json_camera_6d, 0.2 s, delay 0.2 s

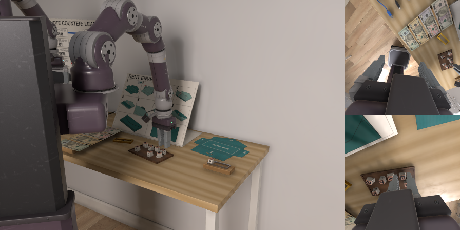R -34 120 1398, 2 95 32, 74 20 -64, 24. L -484 -115 1359, 1 95 32, 99 -6 15, 94. Base. Camera 614, -1 -95 -32
{"right": {"position": [-0.034, 0.120, 1.398], "rotation": [0.669, -0.252, 0.699, 0.743, 0.203, -0.638], "gripper": 0.024}, "left": {"position": [-0.484, -0.115, 1.359], "rotation": [-0.158, -0.315, 0.936, 0.987, -0.059, 0.147], "gripper": 0.094}, "base": [0.000, 0.000, 0.000]}

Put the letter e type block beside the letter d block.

{"right": {"position": [-0.034, 0.124, 1.401], "rotation": [0.670, -0.252, 0.698, 0.742, 0.204, -0.639], "gripper": 0.024}, "left": {"position": [-0.485, -0.115, 1.359], "rotation": [-0.158, -0.314, 0.936, 0.987, -0.061, 0.146], "gripper": 0.094}, "base": [0.000, 0.000, 0.000]}
